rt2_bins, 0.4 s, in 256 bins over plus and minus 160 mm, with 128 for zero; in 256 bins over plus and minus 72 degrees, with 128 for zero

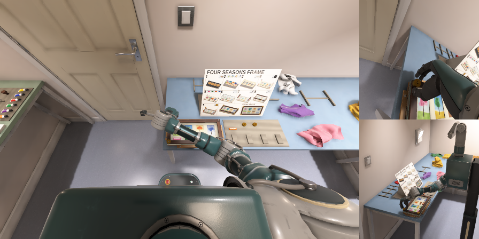R 466 64 837, 1 1 -100, 95 -32 1, 29, tips 15 25 125, 24 69 126, 6 69 126, -10 40 65, -21 39 58. Base. Head 0 62. Camera 117 -1 1494, 47 0 -88, 0 -100 0

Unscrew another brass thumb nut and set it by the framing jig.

0 128 127 128 128 128 127 194 128 132 128 128 124 128 128 124 128 128 128 128 128 128 129 128 128 128 128 128
